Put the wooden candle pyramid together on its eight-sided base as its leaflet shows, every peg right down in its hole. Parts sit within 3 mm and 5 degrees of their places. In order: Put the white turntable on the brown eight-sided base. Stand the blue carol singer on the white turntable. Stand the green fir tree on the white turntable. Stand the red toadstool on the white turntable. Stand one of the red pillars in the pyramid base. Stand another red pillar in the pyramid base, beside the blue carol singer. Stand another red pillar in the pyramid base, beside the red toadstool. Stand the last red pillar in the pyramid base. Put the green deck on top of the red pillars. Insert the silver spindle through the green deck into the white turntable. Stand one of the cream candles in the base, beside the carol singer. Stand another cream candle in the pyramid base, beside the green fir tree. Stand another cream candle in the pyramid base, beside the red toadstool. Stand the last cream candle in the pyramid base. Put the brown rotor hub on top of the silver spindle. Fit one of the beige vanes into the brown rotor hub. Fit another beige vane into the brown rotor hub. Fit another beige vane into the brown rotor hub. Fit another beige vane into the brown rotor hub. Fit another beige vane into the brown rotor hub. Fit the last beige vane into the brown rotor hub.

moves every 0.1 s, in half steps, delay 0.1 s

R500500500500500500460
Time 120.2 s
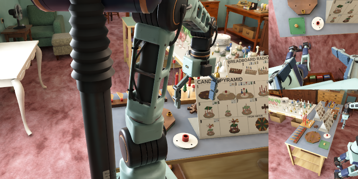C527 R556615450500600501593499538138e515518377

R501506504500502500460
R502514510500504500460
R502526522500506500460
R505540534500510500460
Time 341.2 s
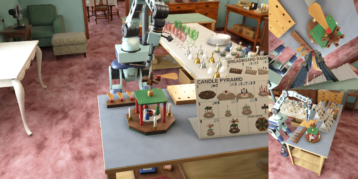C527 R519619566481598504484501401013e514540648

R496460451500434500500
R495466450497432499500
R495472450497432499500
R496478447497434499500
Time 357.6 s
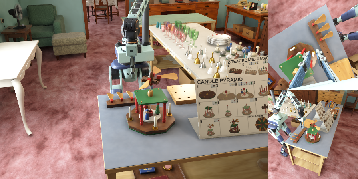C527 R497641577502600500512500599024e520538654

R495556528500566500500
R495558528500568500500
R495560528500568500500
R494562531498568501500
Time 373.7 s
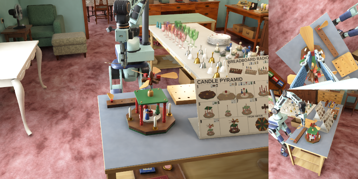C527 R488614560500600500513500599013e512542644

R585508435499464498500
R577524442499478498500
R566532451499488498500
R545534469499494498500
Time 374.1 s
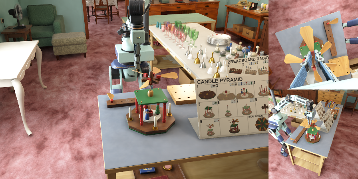C527 R505615546499600500485500599013e512555633

R523532483
R508520494499498498500
R503510497
hold
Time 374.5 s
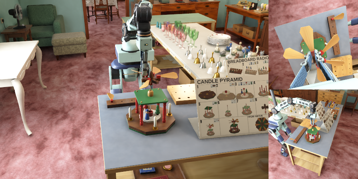C527 R511621541500600500482500598013e513562628

hold
hold
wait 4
R498502501497500497500
R499506503493498494500
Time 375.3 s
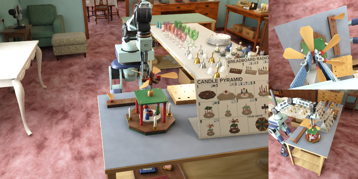C527 R511621541500600500481500598013e513562628

R500506504493498494500
R501508502
R500512500
R500514500
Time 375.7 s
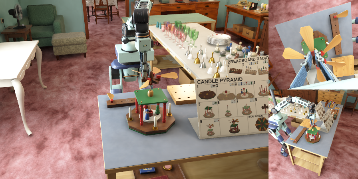C527 R511623542503600496481504598013e514557632

R500512500e508506499
R500510500
R500510500
R500510500
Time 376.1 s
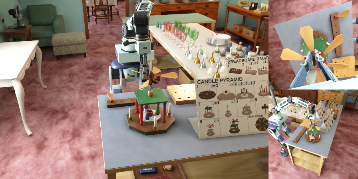C527 R511626542503600496481504598013e515558632

R502508499
hold
hold
hold
R500502500500500500510
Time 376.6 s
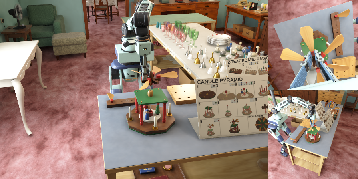C527 R511627541503600496481504598013e515558631

R500502500500500500508
hold
hold
R500496500
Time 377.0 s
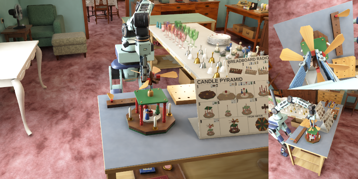C527 R511627541503600496481504598021e515558631

R500484500
R498472501
R493460503500504500500
R481454506500512500503
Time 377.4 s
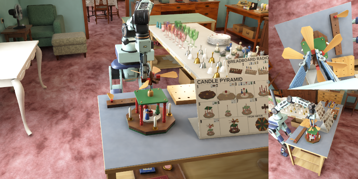C527 R511624542503600496481504598021e515558632

R455452517501524502500
R429458527502536504500
R415476535502548504500
R408498540502560505500
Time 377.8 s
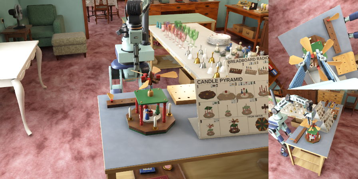C527 R500613546501600496503504600024e512553634

R413518547504564505500
R421536550504564505500
R433554551505562507500e518494512
R444570553505558507500e525502507
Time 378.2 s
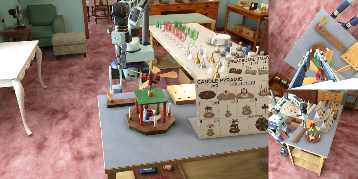C527 R481619556497600499549502587024e511547640

R457580552504554505500
R464584553503550503500
R470588552505544502500
R476588550505542502500
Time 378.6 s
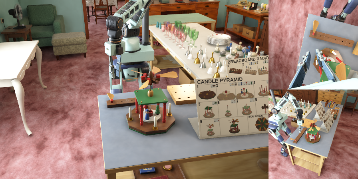C527 R472637568496600504579501561024e515547640

R475590548503540503500
R475590548503536503500
R477590547503532501500
R478590545503528501500
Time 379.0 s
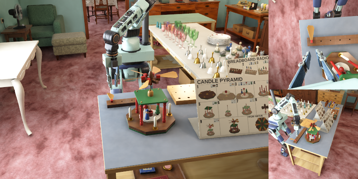C527 R467657579497600508594500535024e518552637

R483580536503522501500e504534474
R488570527503516501500
R492554517501510502500
R495534509500506500500
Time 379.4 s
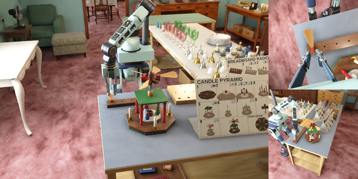C527 R463675586498599511598500520024e518559632

R499518503
hold
hold
R500500500
hold
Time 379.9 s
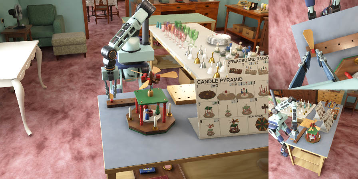C527 R463678586498599510598500518024e517561630

hold
hold
R500508500498500501500
R498520501
R498532501
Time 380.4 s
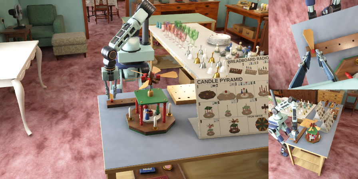C527 R463680586498600510598500519024e517561630

R500536500
R500528500
R500516500
hold
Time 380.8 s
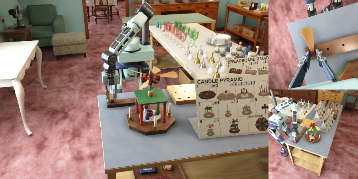C527 R463686586498599510598500519024e516565628

hold
R500500500500500500482
hold
hold
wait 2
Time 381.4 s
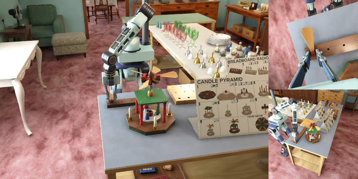C527 R463687586498599510598500519023e516565627

hold
hold
hold
hold
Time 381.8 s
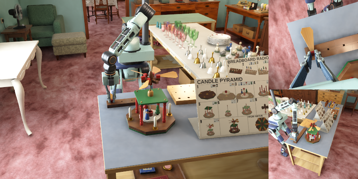C527 R463687586498599510598500519013e516565627

R500498500502500499500
R499498498504500500500
R499494498
R502488499
